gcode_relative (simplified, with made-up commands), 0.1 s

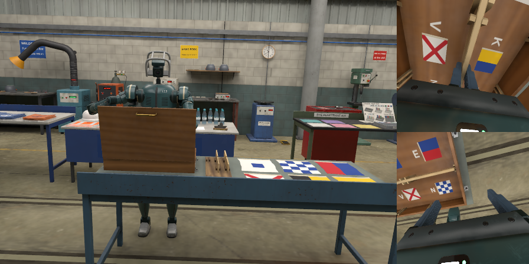R 367 -289 230, -1 -1 -100, 0 -100 1, 110. L 427 21 82, 1 -1 -100, 100 -1 1, 9. Base. Camera 2500 333 663, -98 0 -20, 0 100 3

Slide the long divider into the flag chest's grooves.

T2 G91 G1 X0.2 Y-0.1 Z-2.6 A0.0 B0.0 C0.0 S0.0
